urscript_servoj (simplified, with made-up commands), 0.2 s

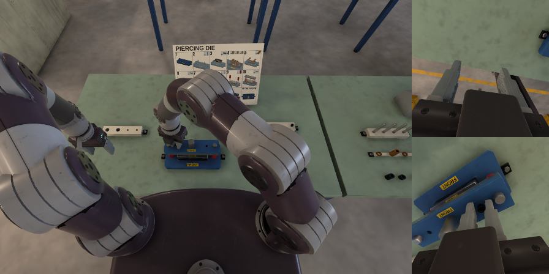R joints -43 43 29 75 0 33 -114, 384 116 995, 0 -1 -100, 37 93 -1, 18. L joints 35 11 48 96 0 26 -35, 330 380 1054, -1 0 -100, 0 -100 0, 63. Torso joints 875. Base. Head -1 61. Camera 8 2 1733, 48 -1 -88, -1 -100 0
right: servoj([-0.7571, 0.7522, 0.5127, 1.3079, -0.0087, 0.5771, -1.9957])
right: rq_move(207)
left: servoj([0.6141, 0.1849, 0.8346, 1.6762, -0.0023, 0.4518, -0.6102])
left: rq_move(84)
set_torso([0.875])
set_base([0.000, 0.000, 0.0000])
set_head([-0.0119, 1.0658])

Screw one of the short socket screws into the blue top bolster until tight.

right: servoj([-0.7565, 0.7525, 0.5120, 1.3082, -0.0067, 0.5773, -2.4778])
set_base([0.000, 0.000, -0.0002])
set_head([-0.0134, 1.0658])
